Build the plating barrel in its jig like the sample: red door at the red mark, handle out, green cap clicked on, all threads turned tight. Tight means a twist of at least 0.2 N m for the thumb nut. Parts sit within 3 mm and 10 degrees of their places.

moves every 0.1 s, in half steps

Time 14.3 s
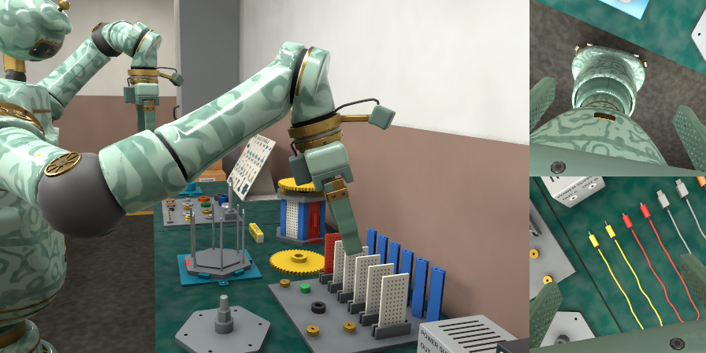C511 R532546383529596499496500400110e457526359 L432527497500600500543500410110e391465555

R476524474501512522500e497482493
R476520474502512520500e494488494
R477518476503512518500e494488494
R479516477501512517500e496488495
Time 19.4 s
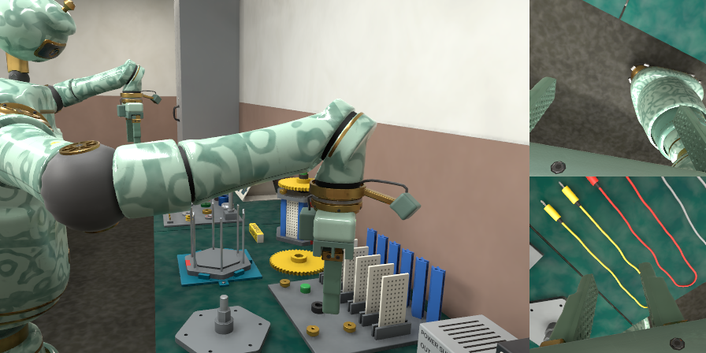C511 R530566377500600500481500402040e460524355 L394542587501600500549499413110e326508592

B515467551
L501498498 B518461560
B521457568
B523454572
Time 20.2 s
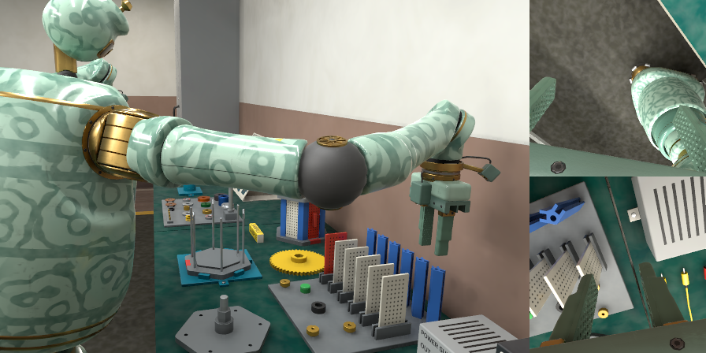C511 R583567432500600500521500402040e525524383 L376541571500600500579500438110e311507550

B515469549
B511476536
B507484524
hold
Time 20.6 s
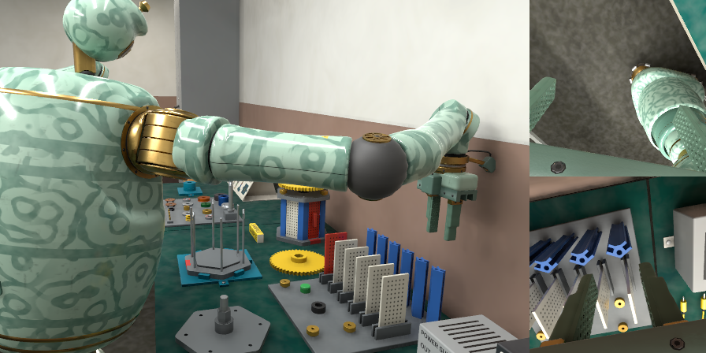C511 R592567448500600500531500405040e542524397 L372541566500600500584500447110e310507537

hold
hold
hold
hold
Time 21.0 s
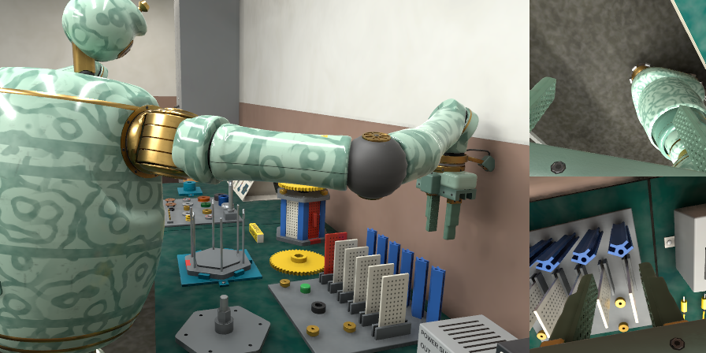C511 R592567448500600500531500405040e543524397 L372541567500600500584500446110e310507537

hold
hold
R497516501
R499536502
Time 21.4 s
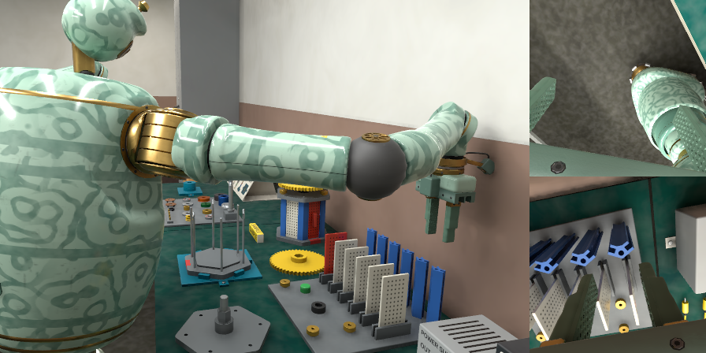C511 R592569448500600500531500405040e543524397 L372541567500600500584500446110e310507537

R499548502
R497548501
R498536499
R499522497
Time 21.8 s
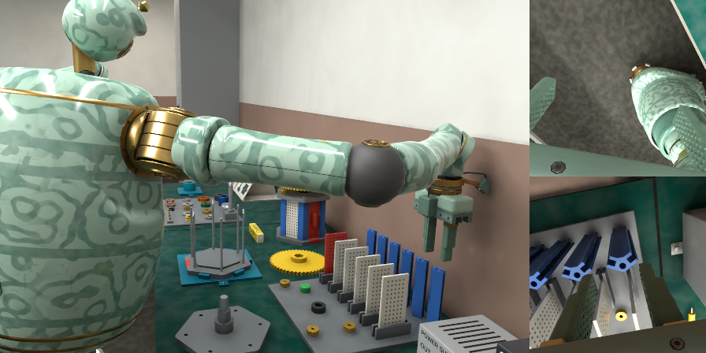C511 R592578448500600500531500405040e542526396 L372541567500600500584500446110e310507537

R498510499
hold
hold
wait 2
R502510497
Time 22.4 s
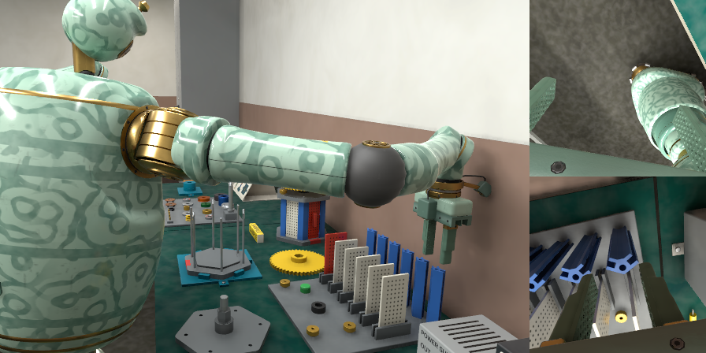C511 R591579448500600500531500405040e542526396 L372541567500600500584500446110e310507537

R504522493500502500500
R503532495
R500536496
R499534497
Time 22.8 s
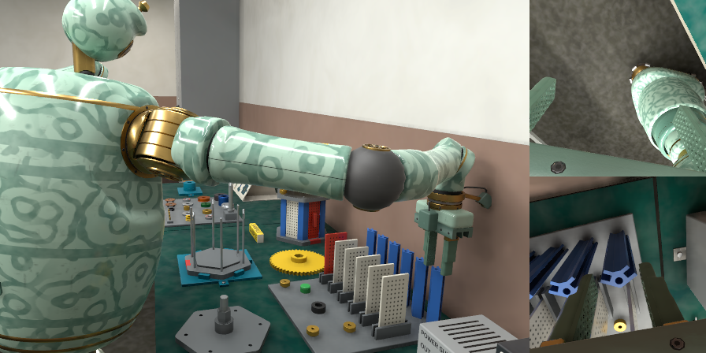C511 R592586447500600500530500405040e542528396 L372541567500600500584500446110e310507537

R501528498
R501514498
hold
hold
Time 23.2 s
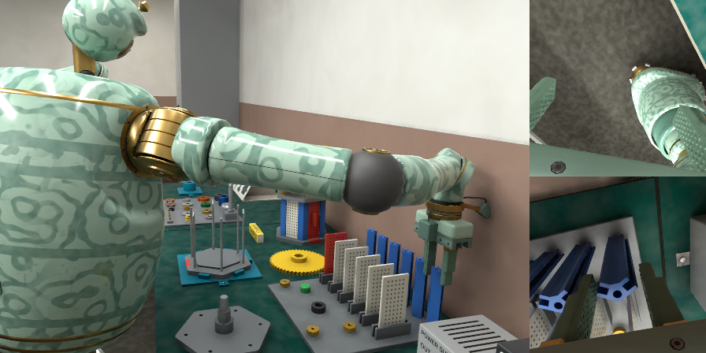C511 R592589447500600500530500405040e542529396 L372541567500600500584500446110e310507537

R498498499500500500489
hold
R500500500
hold
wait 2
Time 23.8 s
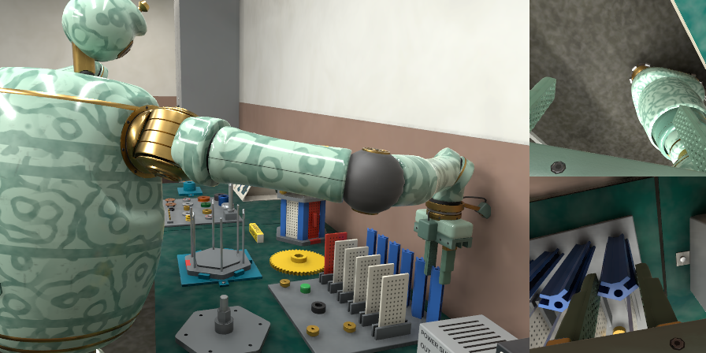C511 R592589447500600500530500405034e542529396 L372541567500600500584500446110e310507537

R500490500
R500476500
R500454500
R498434499
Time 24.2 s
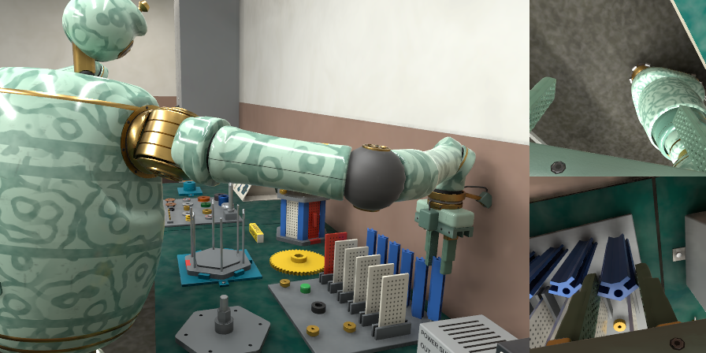C511 R592582447500600500530500405034e542528396 L372541567500600500584500446110e310507537

R498416499
R500406500
R496404502500498500500
R490410505500492500500
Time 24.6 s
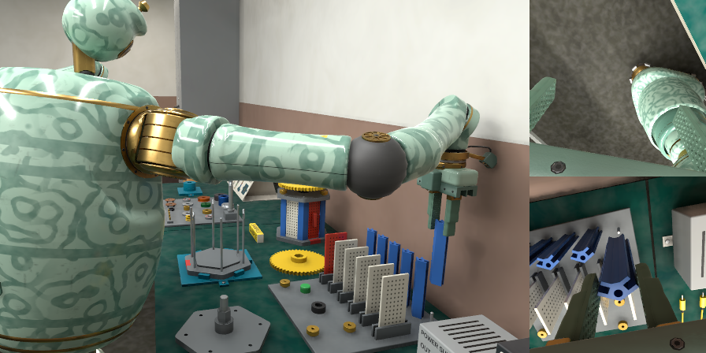C511 R591562447500600500531500405034e542524396 L372541567500600500584500446110e310507537

R472422518499480502500
R451438533497466501500
R426458551497448501500
R407474563499434502500
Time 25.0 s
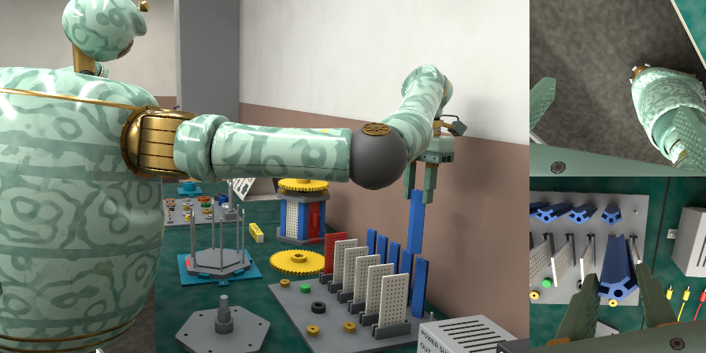C511 R579551456501600499559499419034e543521399 L372541567500600500584500446110e310507537

R396484570501426503500
R388486574501422503500
R387486573499420502500e507484537
R387488573499420502500e507474549
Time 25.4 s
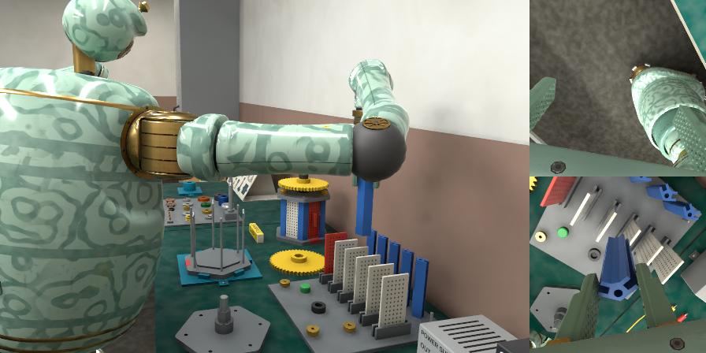C511 R556548472501600499594499465034e545519405 L372542567500600500584500446110e310507537

R386486575501420503500e506476563
R387486576501420503500e503474575
R386488575499420502500e500476580
R386488575499420502500e495478588
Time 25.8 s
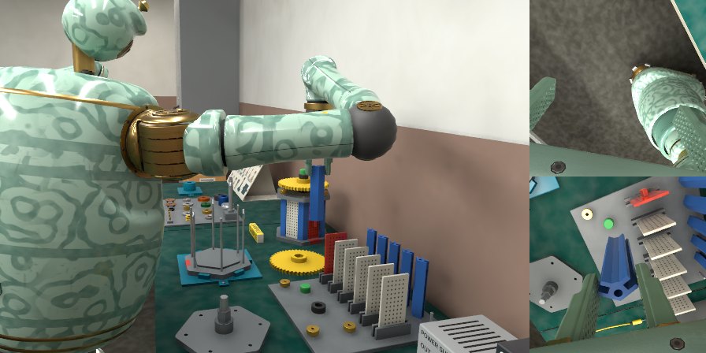C511 R532545489501600499597499524034e545513421 L372542567500600500584500446110e310507537

R388488574501420503500e487474593
R388488574501420503500e479482602
R386486575502420501500e469482608
R386488575500420500500e460484607
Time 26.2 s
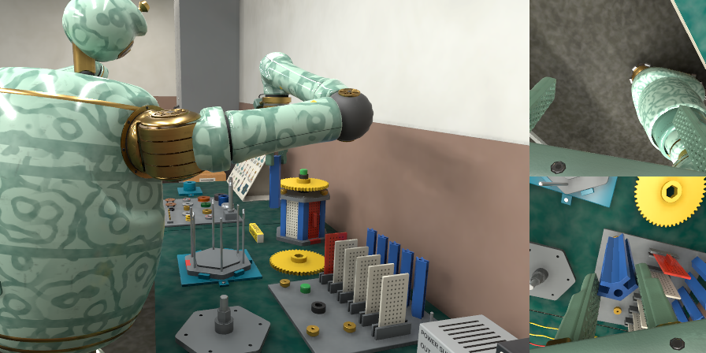C511 R508542506501600500566500575034e541508443 L372541567500600500584500446110e310507537

R390490571500422500500e450492608
R398494566501428503500e448498595
R432506545501452503500e462502561
R466514521502478501500
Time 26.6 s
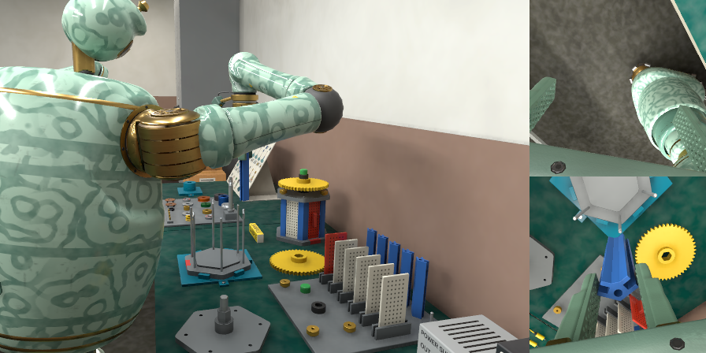C511 R491542518501600499528501596034e531507462 L372542567500600500584500446110e310507537

R488512504502492501500
hold
hold
hold
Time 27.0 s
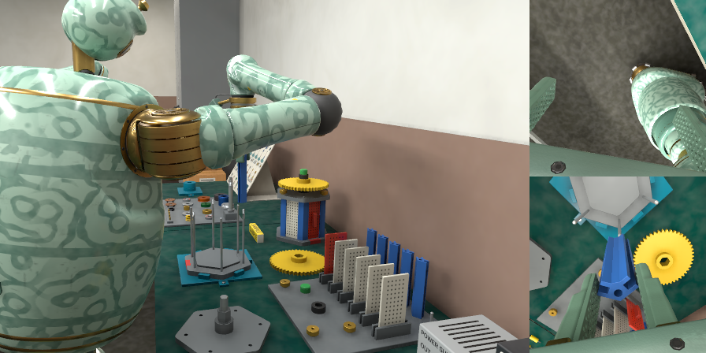C511 R490543519500600500526500596034e530508463 L372542567500600500584500446110e310507537

R499506502
R498514503501500503500
R498520503
R501524503502500501500
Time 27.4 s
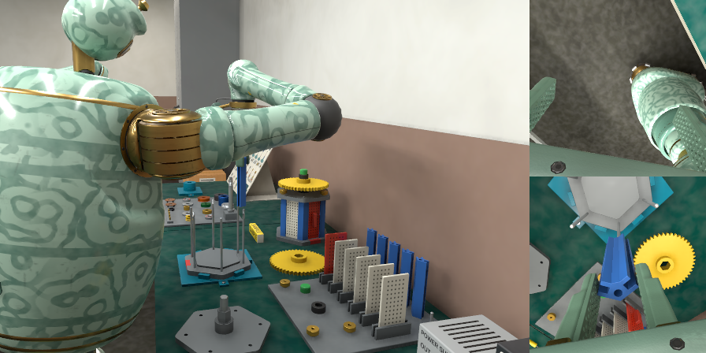C511 R490547519499600500526500596034e530511464 L372542567500600500584500446110e310507537

R500532500
R500542500
R500556500
R498568499
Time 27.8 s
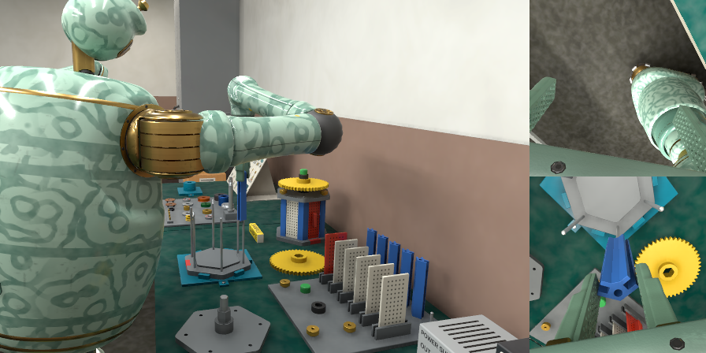C511 R490555520499600500526500596034e531518464 L372541567500600500584500446110e310507537

R498572499e502566497
R500572500
R500574500
R499574497
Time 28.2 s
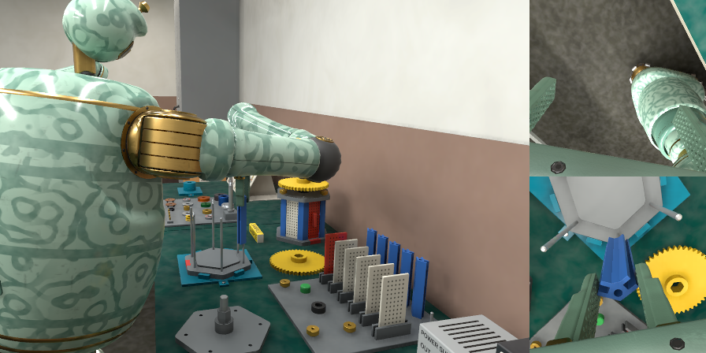C511 R490574520499600500526500596034e531532463 L372541567500600500584500446110e310508537

R499570497
R498562499
R498544499e491540492
R498526499
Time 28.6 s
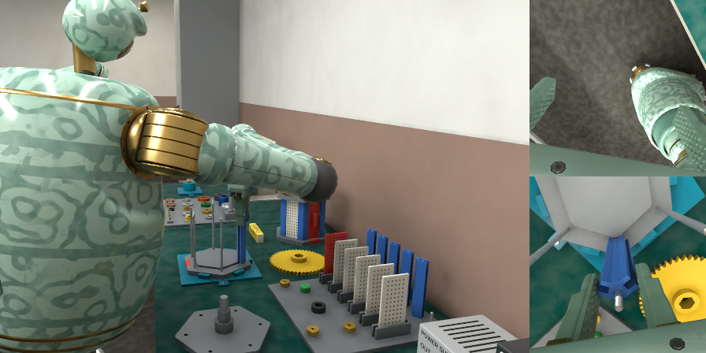C511 R490587519500600500526500596034e529543461 L372541567500600500584500446110e310507537

R498510499
hold
R498500499
hold
R498500499500500500512
hold
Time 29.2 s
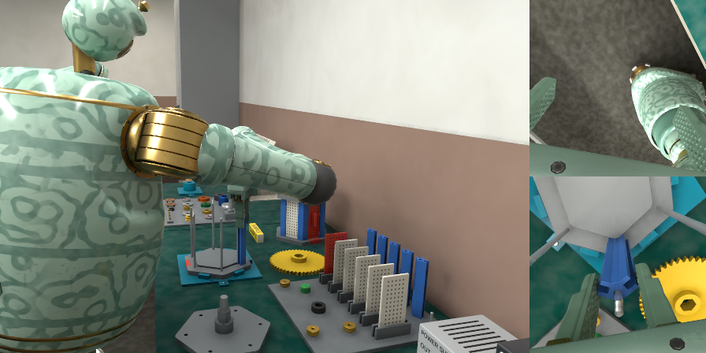C511 R490587519500600500526500596044e529544460 L372542567500600500584500446110e310507537

hold
hold
R501498498
R501488498
R500474500
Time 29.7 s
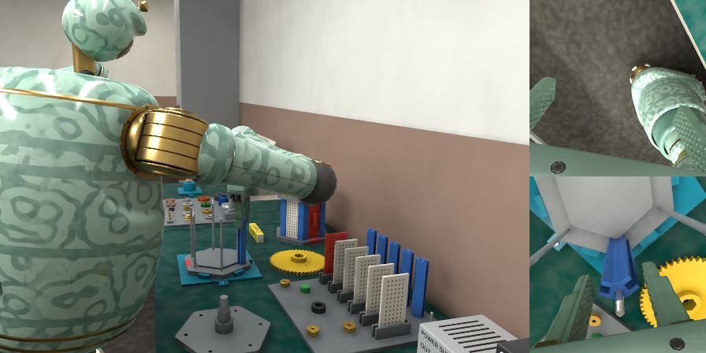C511 R490586519500600500526500596046e529543461 L372542567500600500584500446110e310507537

R500452500
R505434496500504500494
R528436482500520500500
R555452468500540500500
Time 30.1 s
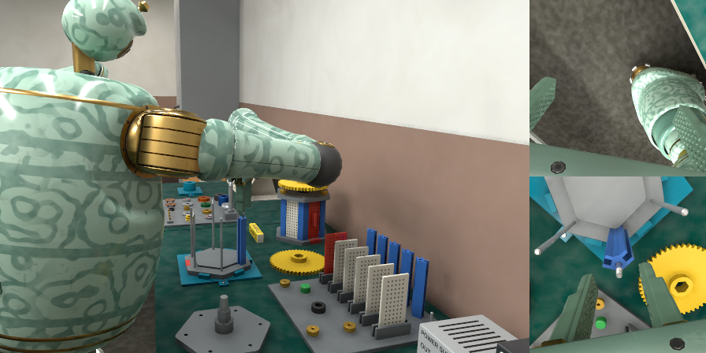C511 R492574518500600500533500595040e532533460 L372542567500600500584500446110e310507537

R584476451499562502500e545472427
R604494438499578502500e548484403
R613504431500584500500e542488394
R613508431498584499500
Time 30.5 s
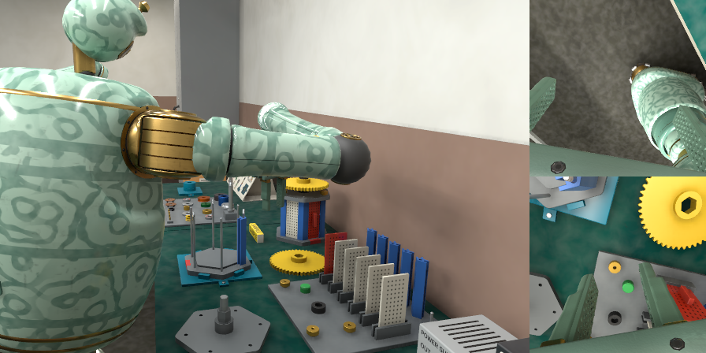C511 R510571507500600501571500570040e542528440 L372542567500600500584500446110e310507537

R615508432497586501500
R614508434498586499500
R612508433498584499500
R613508431500584500500
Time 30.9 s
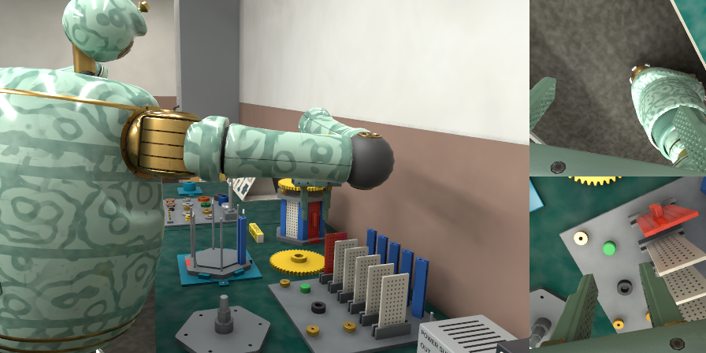C511 R538573490500600500600500504040e545526419 L372541567500600500584500446110e310507537

R615508432500584500500
R612508433498584499500
R612508433498584499500
R612508433499584497500
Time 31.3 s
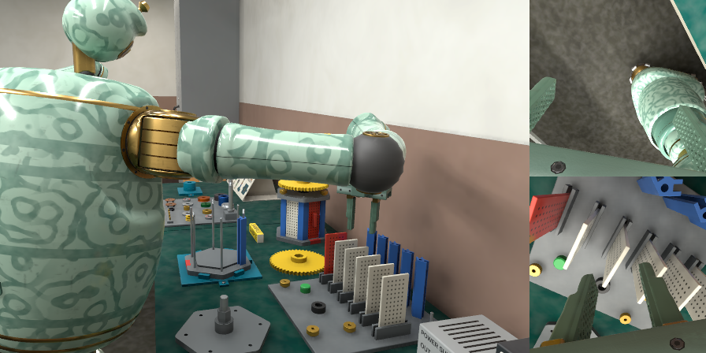C511 R563575475500600500582500443040e545524406 L372541567500600500584500446110e310507537

R612508433499584497500
R608508435500580500500
R583516450500562500500
R555520468499542497500
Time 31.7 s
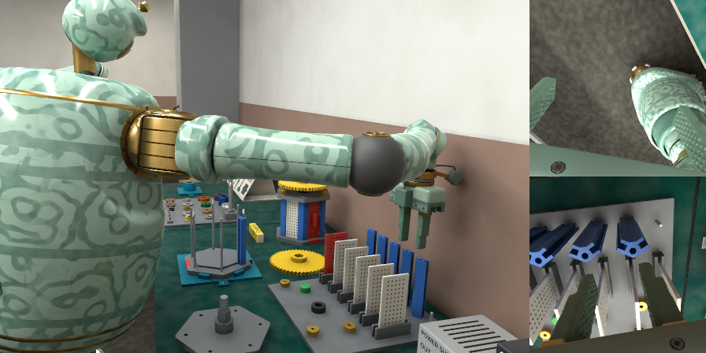C511 R585578461499600500537501407040e544524402 L372541567500600500584500446110e310507537

R527514484499520497500
hold
hold
hold
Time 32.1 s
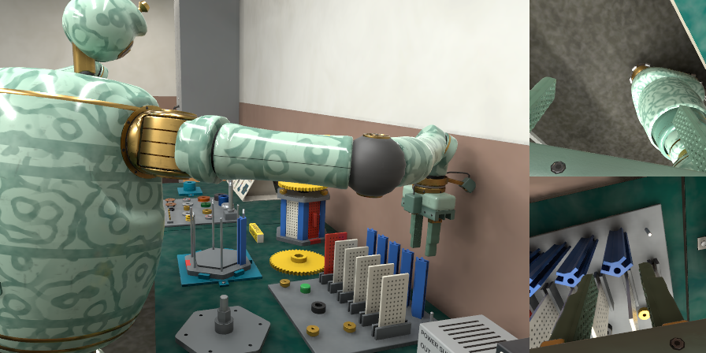C511 R588580459500600500528500404040e544524402 L372541567500600500584500446110e310507537

hold
hold
R500510500
R500522500
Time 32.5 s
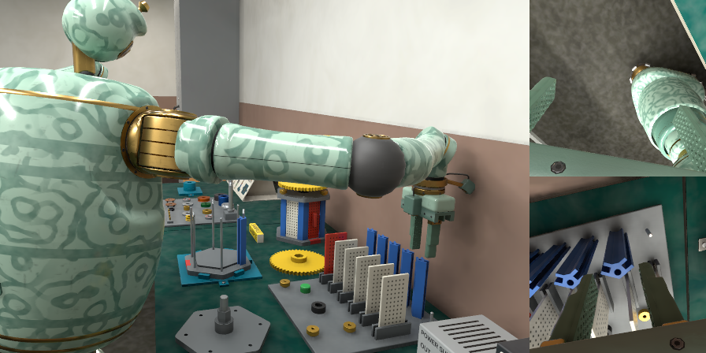C511 R588581459500600500529500404040e544525402 L372541567500600500584500446110e310507537

R500532500500498500500
R499534502
R499532502
R500526500
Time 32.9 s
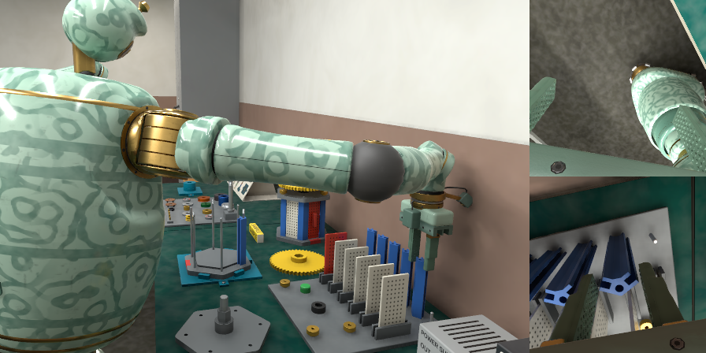C511 R588589459500600500529500404040e544527403 L372541567500600500584500446110e310507537

R499514497
hold
hold
R500500500500500500490
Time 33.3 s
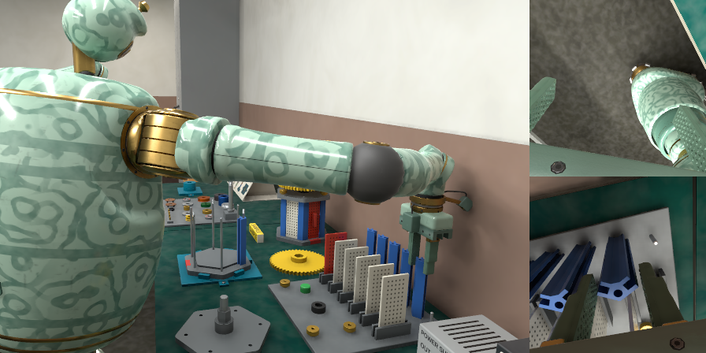C511 R588590459500600500529500404039e544527403 L372541567500600500584500446110e310507537

hold
hold
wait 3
R500490500
R500476500
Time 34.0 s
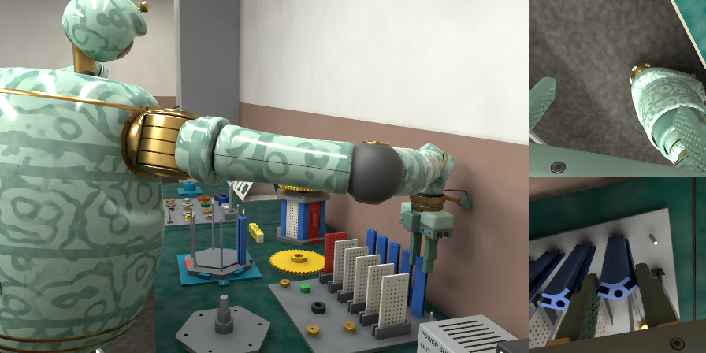C511 R589588459500600500530500404034e544527403 L372542567500600500584500446110e310507537

R500456500
R498438499
R500420500
R499410502
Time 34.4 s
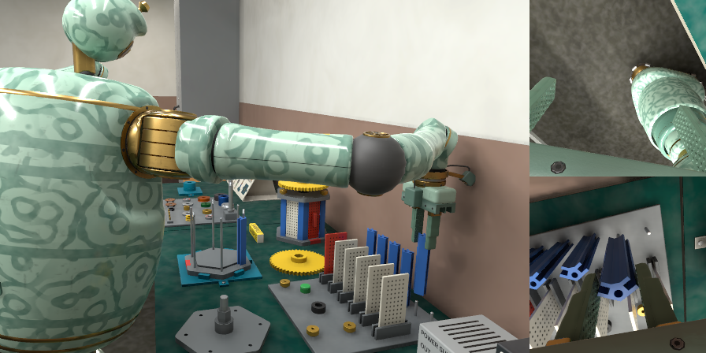C511 R588574459500600500529500404034e544524403 L372541567500600500584500446110e310507537

R496406502498498499500
R491410506498492499500
R475424518499476502500
R458438530499458502500
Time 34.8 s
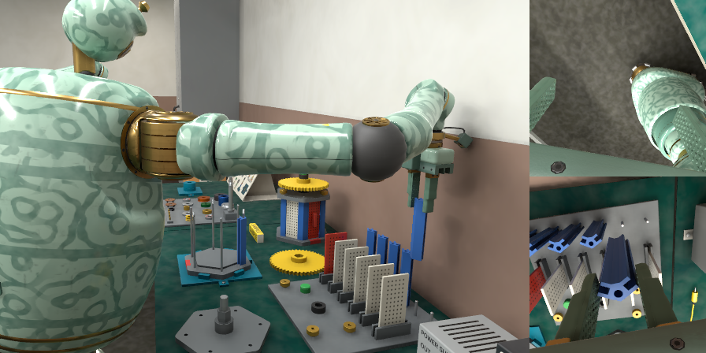C511 R585556462500600500541500409034e544519405 L372541567500600500584500446110e310507537

R437456546500438500500
R417472562499418502500
R405484570499406502500
R398490573499400502500
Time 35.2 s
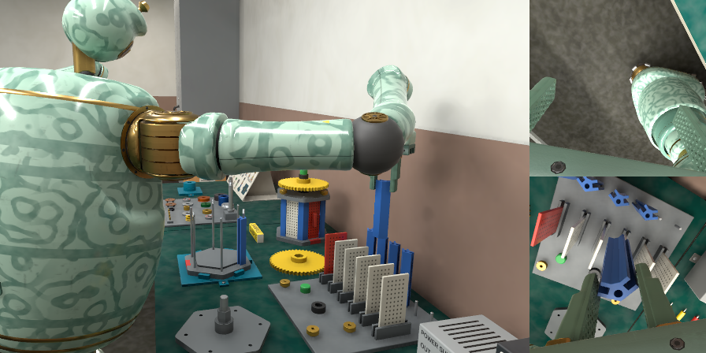C511 R567550476501600500587499451034e545517410 L372542567500600500584500446110e310507537

R394490576499396502500
R394490576499396502500
R394492576502396501500
R394492576502396501500e493494576
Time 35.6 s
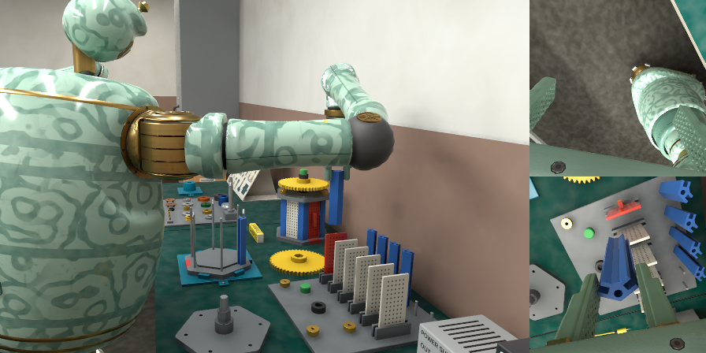C511 R544549493500600500596500528034e545518424 L372542567500600500584500446110e310507537

R395490574500396500500e488482580
R395488574499396502500e483480581
R394490576501396503500e476488589
R394490576502398501500e467494595
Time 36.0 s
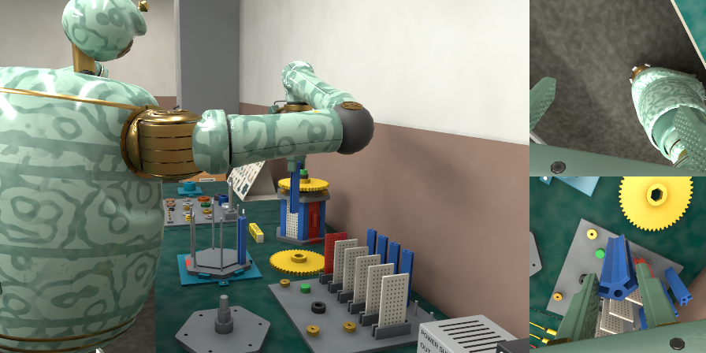C511 R521546510500600500547500588034e541514443 L372542567500600500584500446110e310507537

R395492574502398501500e460488591
R395490574502396501500e451492594
R395490574502398501500e442496594
R398492573502400501500e434494588
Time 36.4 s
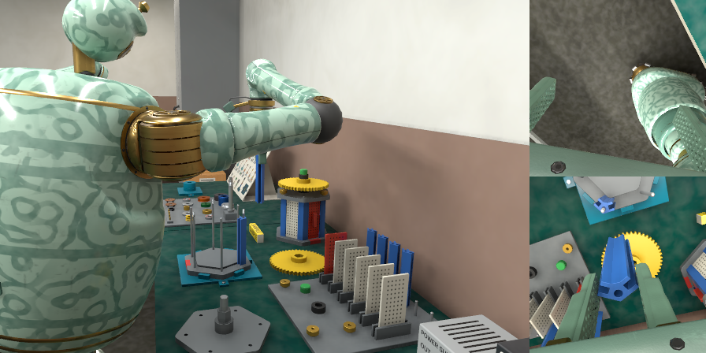C511 R501545525499600500480500598034e531512464 L372542567500600500584500446110e310507537

R408496565502410501500e433502578
R421502555502424501500e440510564
R453514534502454501500e464512536
R483518513502482501500e489512510
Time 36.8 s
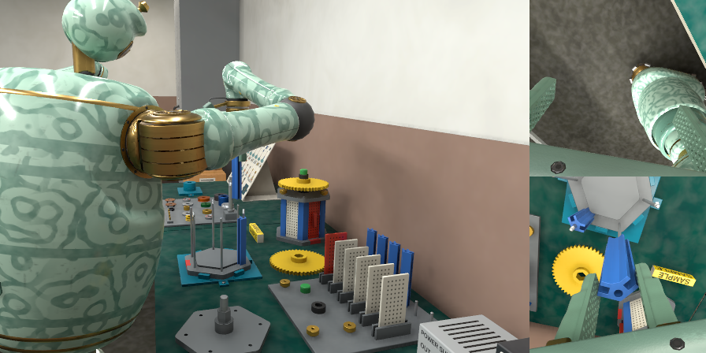C511 R485546537499600499430500572034e518513477 L372542567500600500584500446110e310507537

R499512502e501510498
R501504498502500501500e504504498
hold
hold
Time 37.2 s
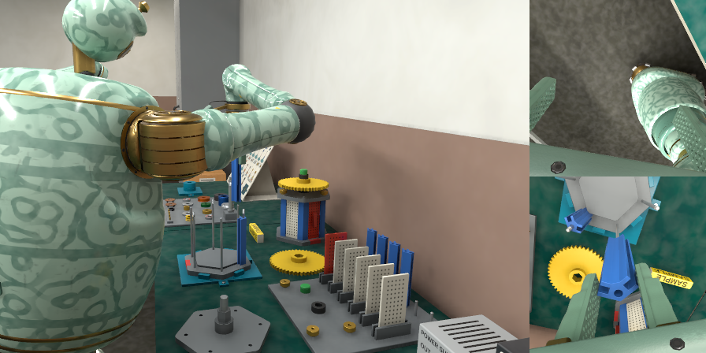C511 R485548537499600500430499571034e518514477 L372542567500600500584500446110e310507537

hold
hold
R501498498
hold
R501498498
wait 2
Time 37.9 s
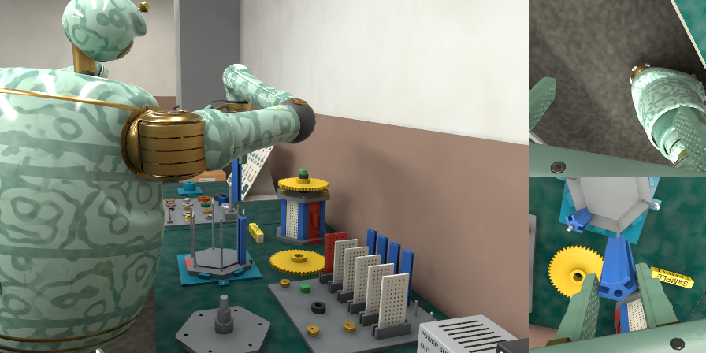C511 R485547537499600500430499571034e519514477 L372542567500600500584500446110e310507537

R500504500
R499512502501498498500
R499520502
R500526500
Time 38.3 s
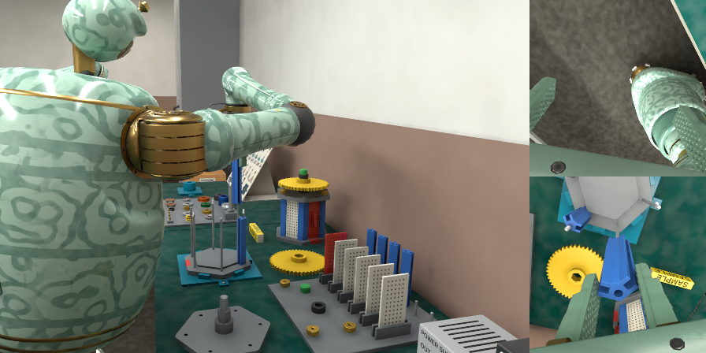C511 R485549537499600500429499571034e518516477 L372542567500600500584500446110e310507537

R501540498
R500556500
R500568500
R498574499
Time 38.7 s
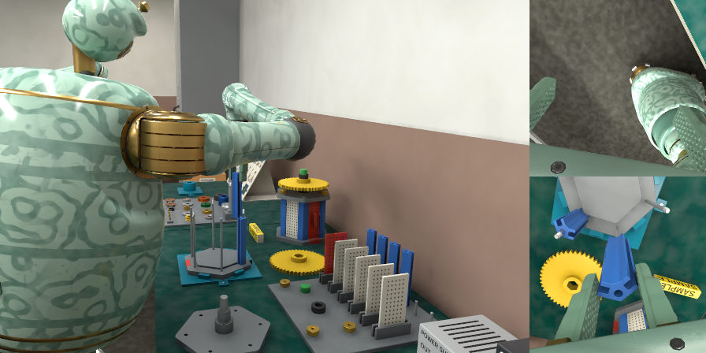C511 R485562537500600500429500571034e519525477 L372542567500600500584500446110e310507537

R499578497
R499578497e494566491
R500574500e489564491
R500568500500500500500
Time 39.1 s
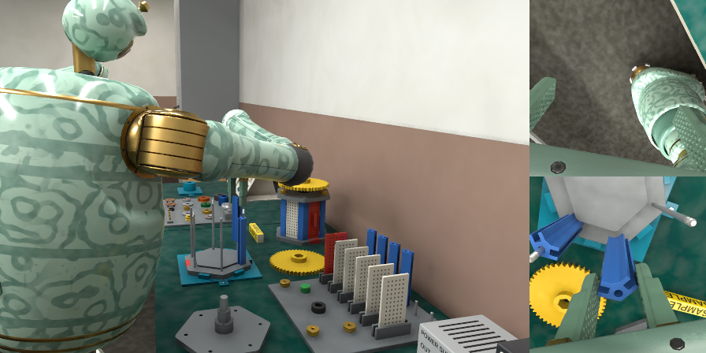C511 R485580537500600500429500571034e518539475 L372541567500600500584500446110e310507537

R501548498
R501530498
hold
R498502499
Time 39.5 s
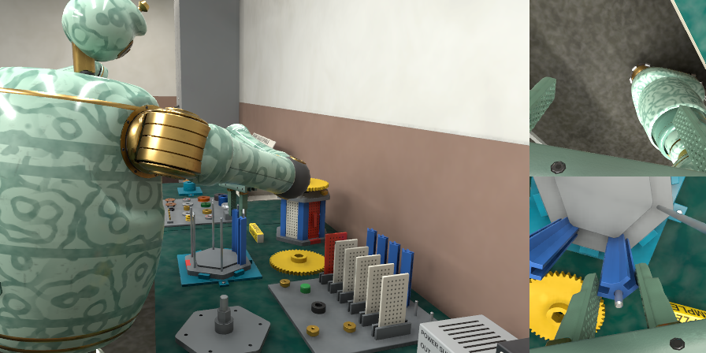C511 R485587537500600500429500571034e516544474 L372542567500600500584500446110e310507537

hold
hold
hold
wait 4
R500498500500500500512
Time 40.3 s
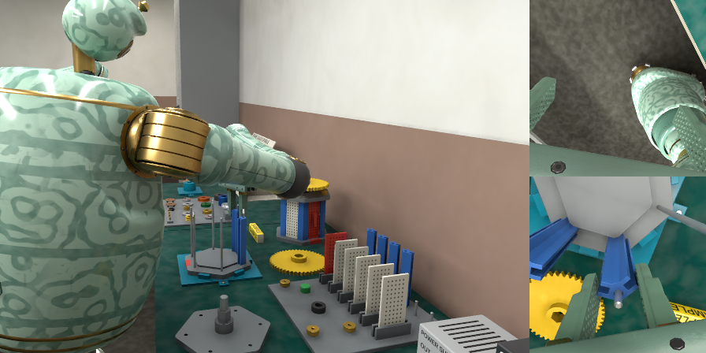C511 R485587537500600500429500571036e516544474 L372542567500600500584500446110e310507537

hold
hold
hold
R498494499
R498482499
